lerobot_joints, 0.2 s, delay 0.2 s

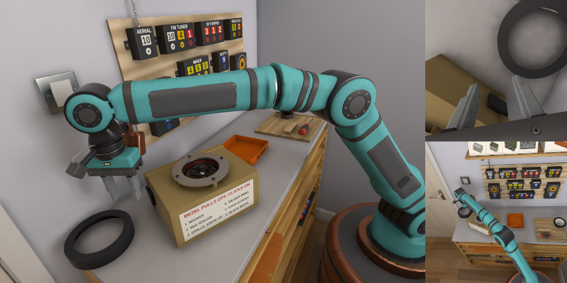R joints -37 32 55 -1 92 108, 784 546 956, 0 -1 -100, 95 32 0, 46. Camera 377 824 1301, 43 -78 -46, -90 -43 -10
{"j1.pos": -37.2, "j2.pos": 32.4, "j3.pos": 55.2, "j4.pos": -0.8, "j5.pos": 92.3, "j6.pos": 108.3, "grip.pos": 42}

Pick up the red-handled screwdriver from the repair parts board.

{"j1.pos": -34.8, "j2.pos": 23.1, "j3.pos": 64.7, "j4.pos": -3.2, "j5.pos": 93.1, "j6.pos": 109.7, "grip.pos": 42}
